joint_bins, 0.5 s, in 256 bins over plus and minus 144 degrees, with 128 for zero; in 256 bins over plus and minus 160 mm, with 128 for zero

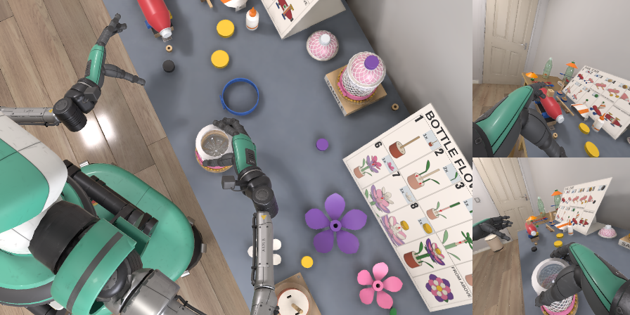R joints 105 92 -126 121 -29 26 148, 392 -196 118, -17 73 -66, 94 32 10, 87, tips 15 -3 125, 21 97 127, 4 101 125, -12 99 122, -28 98 106. L joints 11 33 -48 136 -44 -77 125, 461 88 160, 77 -40 -49, -57 -79 -24, 96, tips 14 28 116, 25 -134 107, 4 -113 124, -13 -113 120, -28 -114 95. Torso joints 228. Base. Camera 200 -396 1370, 15 11 -98, 57 -82 0

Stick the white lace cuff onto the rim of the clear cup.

128 128 128 128 128 128 128 191 127 129 128 128 128 128 129 127 128 128 128 128 128 127 128 128 128 128 128 128 128 128 255 128 128 128 128 128 128 128 128 128 128 128 128 128 128 128 128 128 128 128
